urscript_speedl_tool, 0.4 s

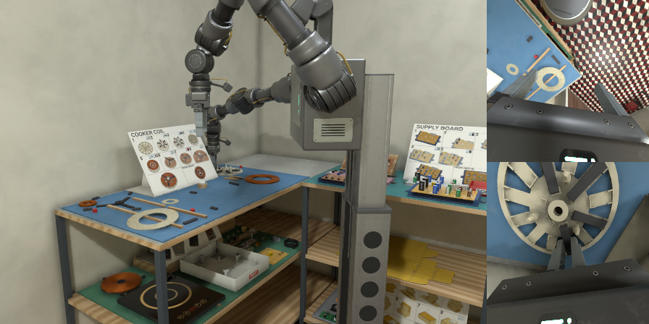R -161 438 2039, 0 100 0, -14 0 -99, 13. L -131 143 1201, 0 100 0, 0 0 -100, 110. Base. Camera 1312, 0 20 98, 100 1 0

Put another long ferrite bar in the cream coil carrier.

speedl(in_tool([0.000, -0.001, 0.020, 0.00, 0.00, 0.00]), a=5) # right
rq_move(237) # right
speedl(in_tool([0.000, 0.000, 0.000, 0.00, 0.00, 0.00]), a=5) # left
rq_move(0) # left
set_base([0.000, 0.000, 0.000])
